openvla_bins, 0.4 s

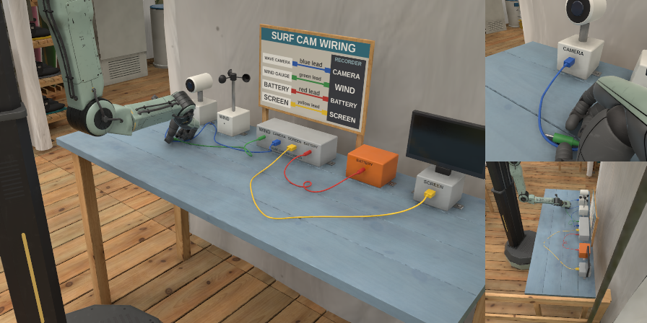R -250 -80 1802, -44 68 58, 48 -37 80, 10, tips 22 35 129, 24 77 131, 8 53 89, -13 48 79. Base. Camera 1491, 0 -91 -42

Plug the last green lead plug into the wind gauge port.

134 123 139 128 128 128 23 128 128 128 128 128 128 128 128 128 128 128 128 128 128 128
